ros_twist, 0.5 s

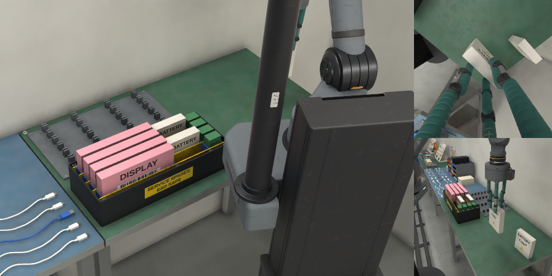R 546 -71 238, 1 -1 -100, 91 42 1, 38. Base. Camera -936 491 1187, 75 -18 -64, -19 -98 6

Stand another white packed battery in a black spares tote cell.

twist: {linear: {x: -0.123, y: 0.216, z: 0.051}, angular: {x: 0.00, y: 0.00, z: 0.02}}
gripper: {position: 0.028}
cmd_vel: {linear: {x: 0.000, y: 0.000}, angular: {z: 0.000}}
